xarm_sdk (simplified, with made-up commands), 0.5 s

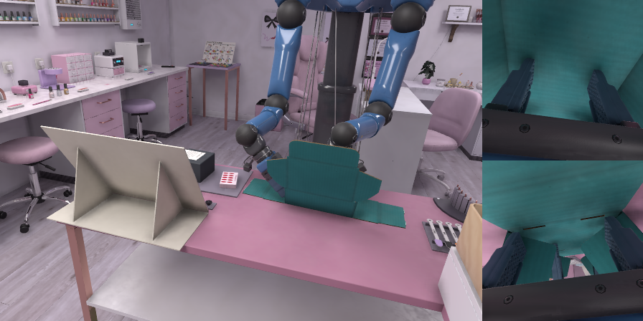R 505 -114 29, 6 70 -71, -100 9 0, 94. L 507 3 17, -1 -17 -99, 100 -8 0, 65. Base. Camera 1532 1 546, -89 -24 -39, -28 96 4
right.set_servo_cartesian([504.9, -113.8, 29.0, -179.9, 44.4, -95.0])
right.set_gripper_position(850)
left.set_servo_cartesian([506.9, 2.6, 16.8, 179.9, 9.8, 85.3])
left.set_gripper_position(584)
base.move(0.0, 0.0, 0.0)

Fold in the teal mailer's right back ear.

right.set_servo_cartesian([518.2, -79.6, 26.1, -180.0, 44.5, -95.0])
left.set_servo_cartesian([506.4, 3.1, 3.7, 180.0, 10.3, 85.3])
left.set_gripper_position(583)
